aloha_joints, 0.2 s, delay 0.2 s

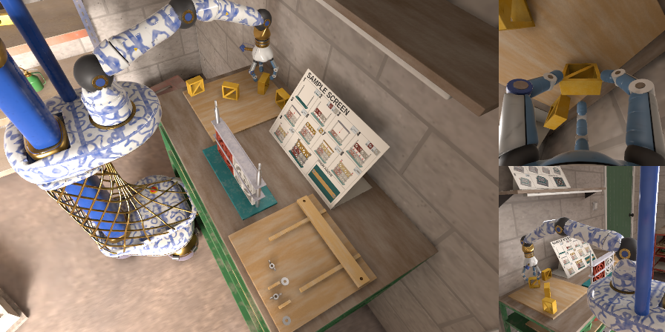R joints -9 68 -9 48 6 62 -7, 698 45 93, 3 -5 -100, 99 17 2, 65, tips 0 -40 146, 35 20 146, -35 20 146. Torso joints 583. Base. Camera 105 -931 992, 28 51 -81, 88 -47 0
[-0.156, 1.195, -0.159, 0.839, 0.105, 1.088, -0.119, 0.46, 0.000, -0.040, 0.146, 0.035, 0.020, 0.146, -0.035, 0.020, 0.146, 0.583, 0.000, 0.000, 0.000]

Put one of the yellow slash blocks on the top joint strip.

[-0.155, 1.218, -0.157, 0.828, 0.104, 1.074, -0.121, 0.46, 0.000, -0.041, 0.146, 0.035, 0.020, 0.146, -0.035, 0.021, 0.147, 0.583, 0.000, 0.000, 0.000]
